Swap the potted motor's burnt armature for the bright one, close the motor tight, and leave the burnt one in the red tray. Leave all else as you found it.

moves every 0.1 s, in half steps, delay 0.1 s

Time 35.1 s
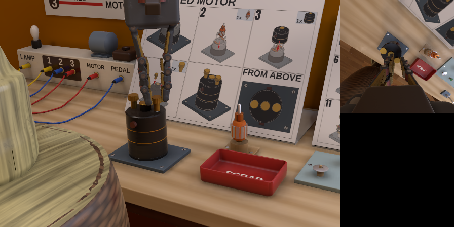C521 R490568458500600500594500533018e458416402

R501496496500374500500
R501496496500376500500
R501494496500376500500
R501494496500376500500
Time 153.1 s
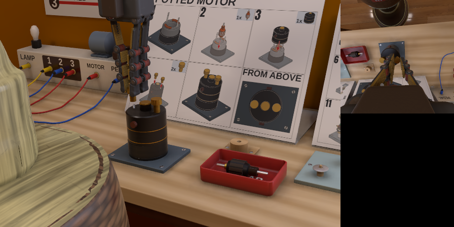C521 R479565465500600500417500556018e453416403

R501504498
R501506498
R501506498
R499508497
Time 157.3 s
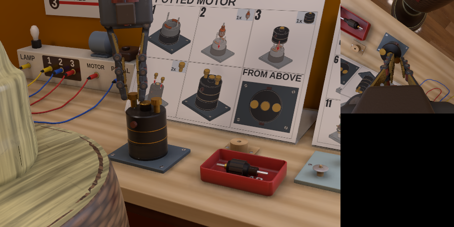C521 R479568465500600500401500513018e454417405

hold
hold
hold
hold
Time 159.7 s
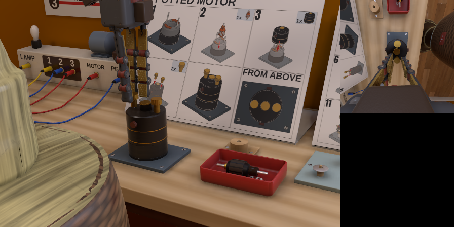C521 R479568465500600500473500404026e454417405

R501496498500370500500
R502496497499370502500
R502498497499372502500
R502498497502372501500
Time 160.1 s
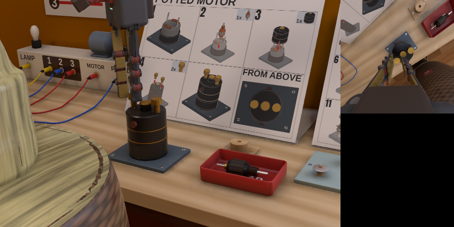C521 R479568465500600500559500419026e454417405

R501498498502372501500
R499496497500370500500
R499496497500370500500
R499496497500372500500
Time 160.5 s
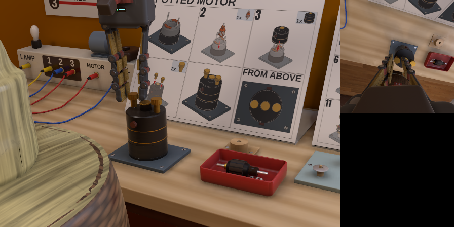C521 R479568465500600500600500496026e454417405

R502498497500372500500
R501498498500372500500
R501498498502372501500
R499496497502372501500
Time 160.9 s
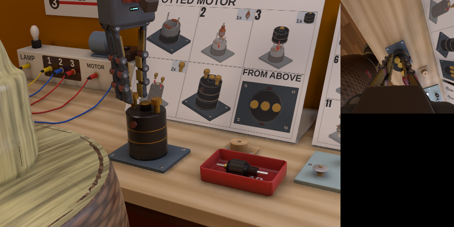C521 R479568465500600500566500575026e454417405

R501496496500370500500
R501496496500370500500
R499496497500372500500
R501496498502372501500
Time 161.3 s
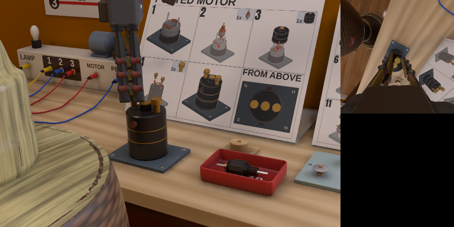C521 R479568465500600500483500598026e454417405

R501498498502372501500
R502498497500380500488
R499498497500426500500
R499496497500486500500
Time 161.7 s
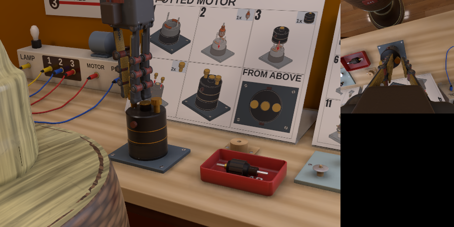C521 R479568465500600500419500559026e454417405

R499496497500554500500
R501496496500600500500
R502496497500624500500
R502496497500628500500
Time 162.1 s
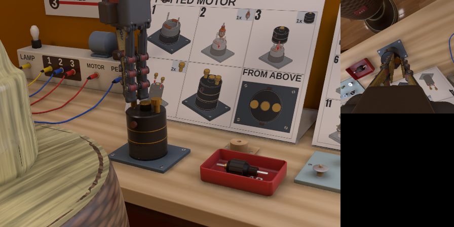C521 R479568465500600500463500593018e454417405

R502496497500628500495
R502496497500630500500
R501496496498630499500
R501496496498630499500
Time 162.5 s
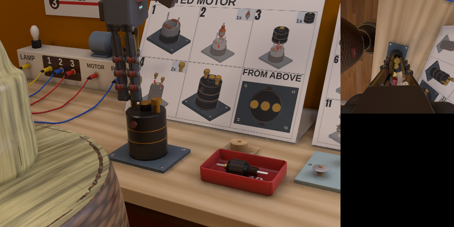C521 R479568465500600500550500587018e454417405

R501496496498628499500
R501496496500628500500
R501496496500628500500
R501496496500630500500
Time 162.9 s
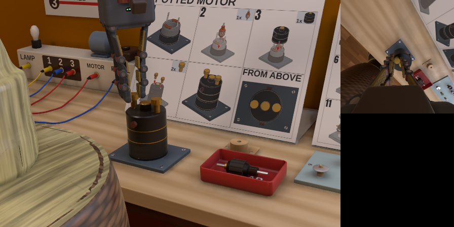C521 R479568465500600500596500527018e454417405

R501496496500630500500
R499496494500628500500
R499496494500628500500
R499496494500628500500
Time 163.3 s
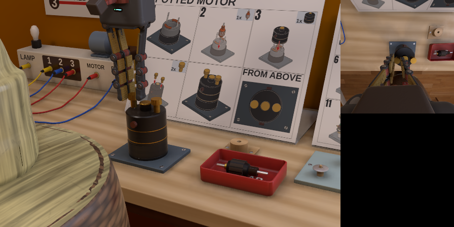C521 R479568465500600501574500433018e454417404

R498496496499630502500
R499496497499630502500
R499496497500628500500
R499496497500628500500
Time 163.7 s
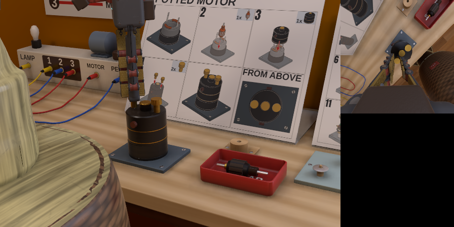C521 R479568465500600500493500400018e454417405

R499496497500628500500
R499496497500630500500
R499496497500630500500
R499496497500628500500
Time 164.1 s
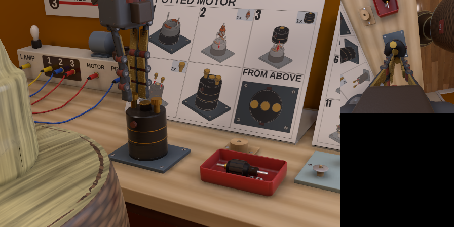C521 R479568465500600500425500434018e454417405

R499496497500628500500
R501496498500620500510
R501496498500574500508
R501496498500522500500
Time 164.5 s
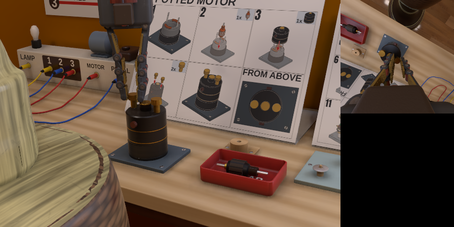C521 R479568465500600500401500515018e454417405

hold
hold
hold
hold
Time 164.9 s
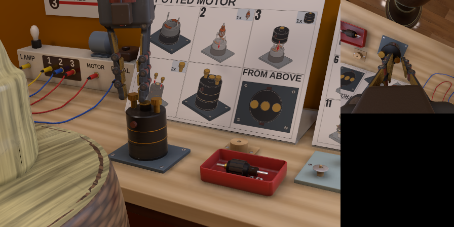C521 R479568465500600500401500514026e454417405

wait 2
R501498496500450500500
R501498496500400500500
R499496497500372500500
R499496497500372500500
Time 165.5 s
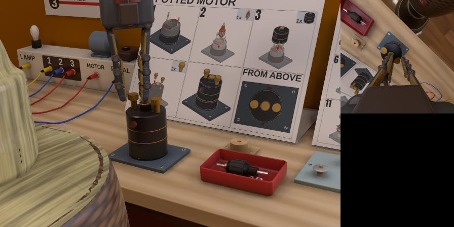C521 R479568465500600500408500461026e454417405

R501496498500372500500
R502498497501372503500
R502498497501370503500
R501498496500370500500
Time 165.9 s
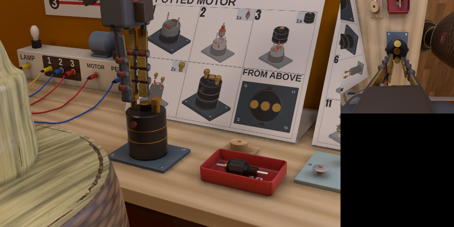C521 R479568465500600500473500404026e454417405

R499496497500372500500
R499496497500372500500
R501496498502372501500
R502498497502370501500
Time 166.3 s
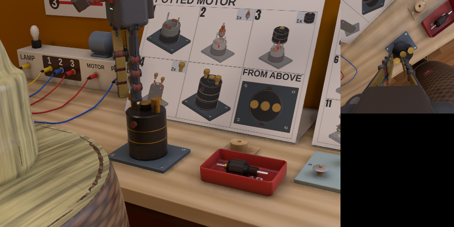C521 R479568465500600500549500413026e454417405

R501498496500372500500
R499498497500372500500
R499496497500372500500
R501496498500370500500
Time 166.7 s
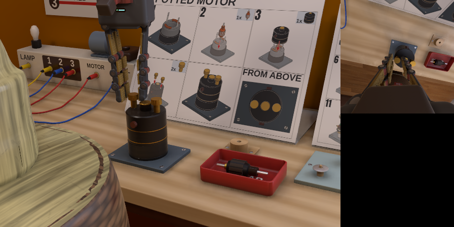C521 R479568465500600500599500484026e454417405

R501496498500370500500
R501498498500372500500
R499498497500372500500
R501498496500372500500
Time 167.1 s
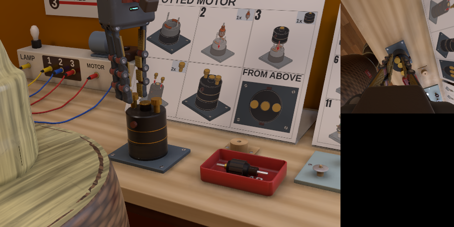C521 R479568465500600500566500575026e454417405

R501496496501372503500
R502496497501372503500
R501496498502370501500
R501498498501370498500
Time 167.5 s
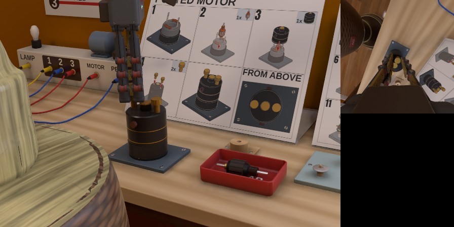C521 R479568465499600500483500598026e454417405

R499498497500372500500
R499498497500382500488
R499496497502426501500
R499496497502484501500
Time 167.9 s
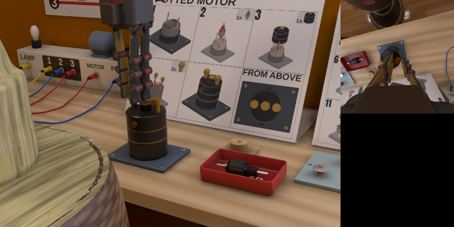C521 R479568465500600500419500559026e454417405

R501496496500552500500
R502498497500600500500
R502498497500624500500
R502498497500630500500
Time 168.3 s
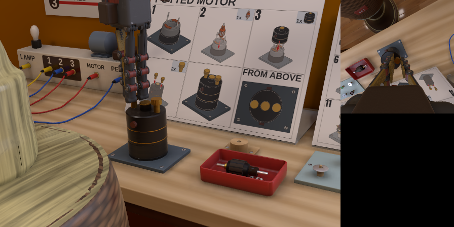C521 R479568465500600500462499593018e454417405

R502498497498630499495
R502498497498630499500
R502498497498630499500
R502496494498630499500
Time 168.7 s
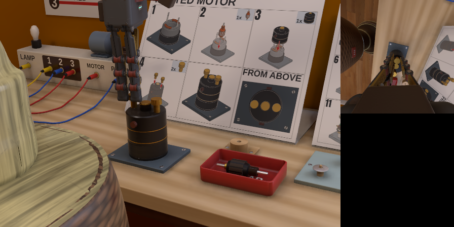C521 R479568465500600500549500587018e454417405

R502496494498630499500
R502496494500630500500
R502496494500630500500
R500496493500628500500
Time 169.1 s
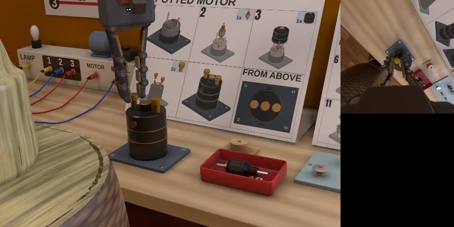C521 R479568466500600501596500527018e454417405

R499496494498628499500
R499496494497630501500
R499496494499630502500
R499496494500630500500
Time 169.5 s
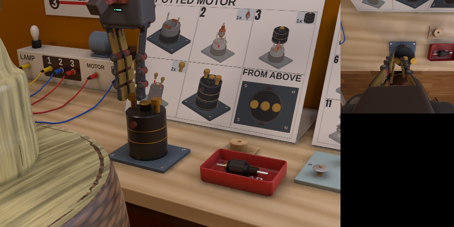C521 R479568465500600500574500433018e454417405

R499496494500630500500
R499496494500630500500
R498496496500630500500
R498496496500630500500
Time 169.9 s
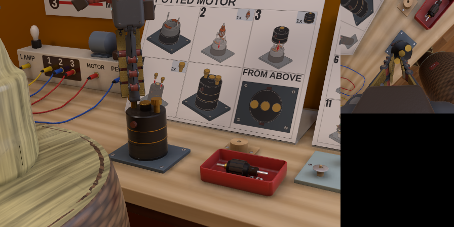C521 R480568465500600500505500400018e454417405

R498496496500630500500
R499496497500630500500
R499496497500628500500
R499496497500628500500
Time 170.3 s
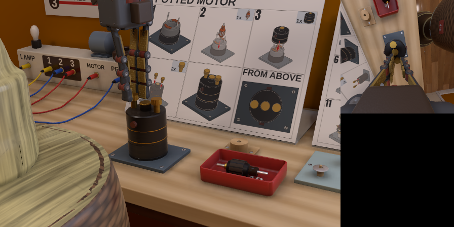C521 R479568465500600500425500434018e454417405

R499496497500628500500
R499496497500620500510
R501496498500574500508
R501496498500524500500
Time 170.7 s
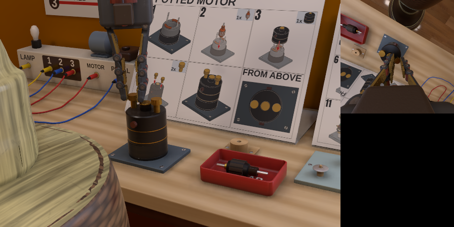C521 R479569465500600500401500515018e454417405

R501496498500498500500
hold
hold
hold
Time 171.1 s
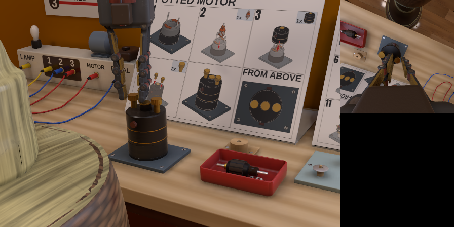C521 R479568465500600500401500514026e454417405

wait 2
R499498497500450500500
R499498497502400501500
R501498496502372501500
R502496497500372500500
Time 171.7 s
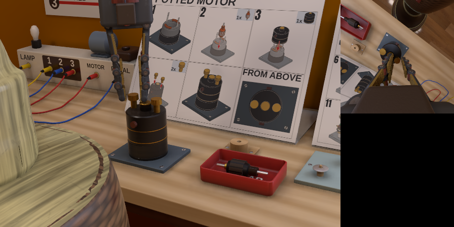C521 R479569465500600500404500471026e454417405

R502496497500372500500
R499496497500372500500
R499498497502370501500
R499498497500370500500
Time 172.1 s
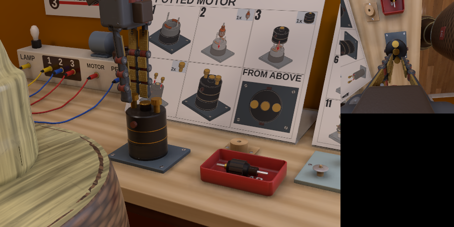C521 R479568465500600500452500412026e454417405

R502496497499372502500
R502496497499372502500
R501496498502372501500
R499498497502372501500
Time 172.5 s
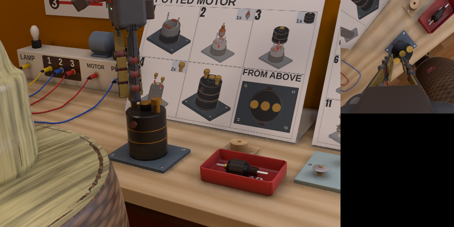C521 R479568465500600500549500413026e454417405

R499496497500372500500
R501498496500370500500
R501498498500370500500
R501498498500372500500
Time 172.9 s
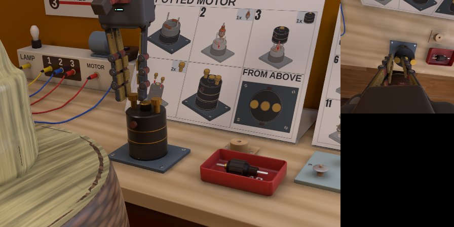C521 R479568465500600500599500484026e454417405

R501496498500372500500
R501496496502372501500
R501496496502370501500
R499496497500370500500
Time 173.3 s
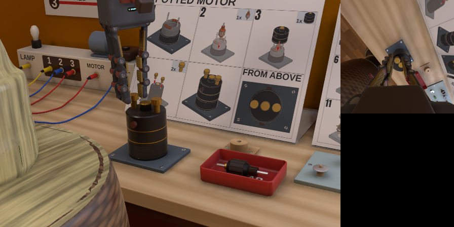C521 R479568465500600500574500567026e454417404

R499498497500372500500
R501498498500372500500
R502498497500372500500
R501496498500372500500
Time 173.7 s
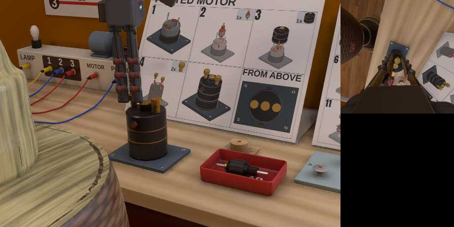C521 R479568465500600500494500600026e454417405

R499496497502372501500
R499496497502380501488
R501498496500426500500
R501498496500486500500
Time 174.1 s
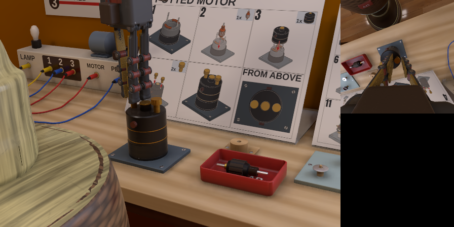C521 R479568465500600500426500568026e454417405

R501498498500552500500
R501496498500600500500
R502496497500624500500
R502496497500630500500
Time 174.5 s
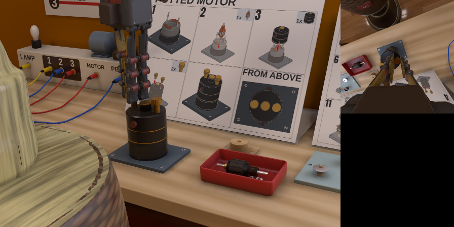C521 R479569465500600500453500588018e454417405

R502496497500630500495
R502496497498630499500
R502496497498628499500
R502496494498628499500
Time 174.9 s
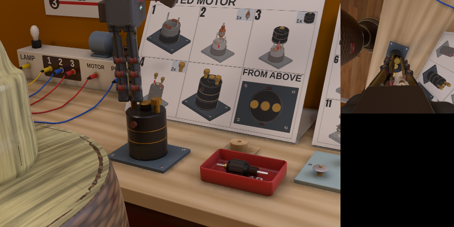C521 R479569465500600500540500592018e454417405

R502496494500628500500
R502496494500630500500
R502496494498630499500
R499496494498630499500
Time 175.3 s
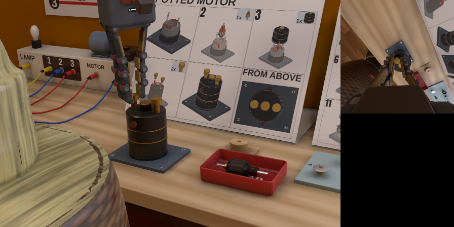C521 R479569465500600501596500527018e454417405

R499496494498628499500
R499496494500628500500
R499496494500630500500
R499496494500630500500
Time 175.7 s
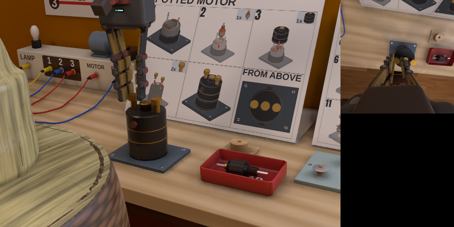C521 R479569465500600500587500451018e454417405

R499496494500630500500
R498496496500628500500
R499496497500628500500
R499496497500630500500
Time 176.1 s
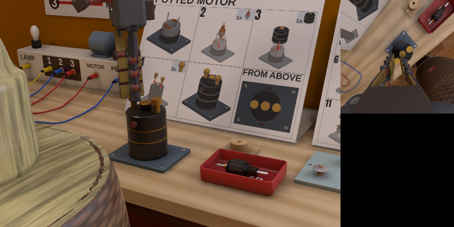C521 R479569465500600500505500400018e454417405

R499496497500630500500
R499496497500628500500
R499496497500628500500
R499496497500630500500
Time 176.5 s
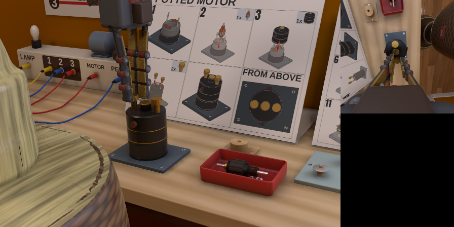C521 R479569465500600500425500434018e454417405

R499496497500630500500
R499496497500620500510
R501496498500572500508
R501496498500522500500
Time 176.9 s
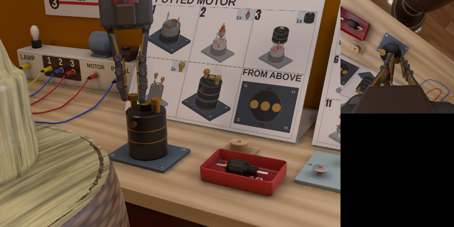C521 R479569465500600500401500513018e454417405

hold
hold
R501496496500498500500
hold
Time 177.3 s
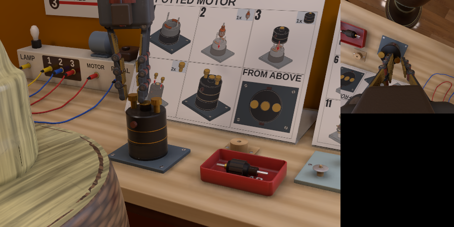C521 R479569465500600500401500514026e454417405

hold
hold
hold
R501498498500454500500
R501498498500408500500
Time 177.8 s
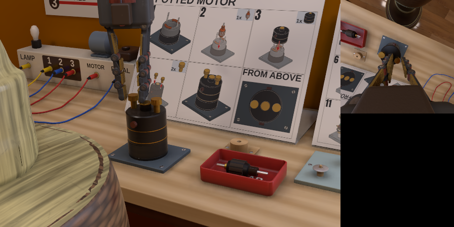C521 R479568465500600500401500512026e454417405

R499496497500382500500
R499496497502380501500
R501496496502380501500
R502498497500380500500
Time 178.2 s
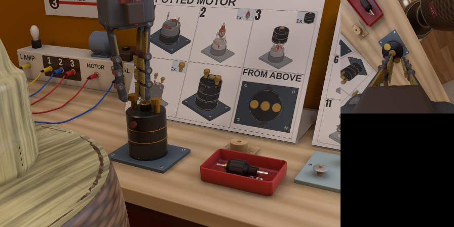C521 R479568465500600500416500445026e454417405

R502498497500380500500
R501498498499380502500
R499496497499382502500
R499496497500382500500
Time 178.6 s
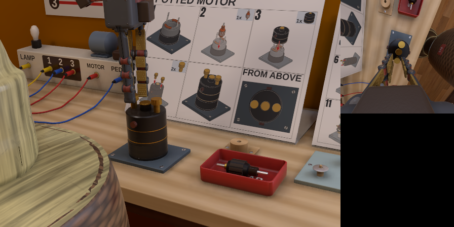C521 R479569465500600500495500400026e454417405

R499496497502380501500
R501498496502380501500
R502498497500380500500
R501498498500380500500
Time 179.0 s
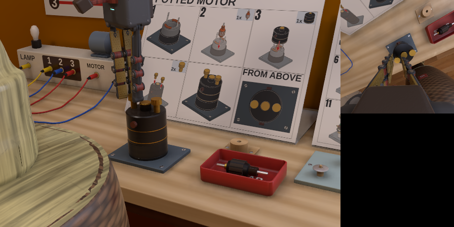C521 R479569465500600500570500429026e454417405

R501496498500380500500
R501496498500380500500
R501496496500380500500
R499496497500380500500
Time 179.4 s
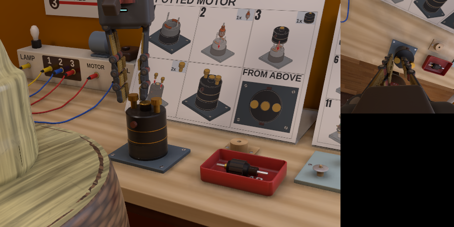C521 R479568465500600500600500504026e454417405

R499498497499380502500
R501498498499380502500
R502498497502382501500
R501496498502390501483
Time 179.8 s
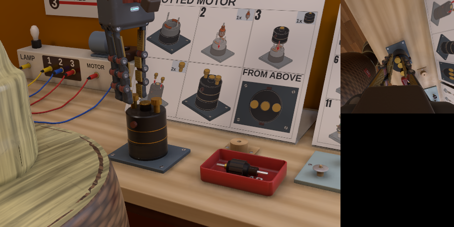C521 R479569465500600499564501577026e454417405

R499496497500432500500
R499496497500478500500
R501498498500504500500
hold
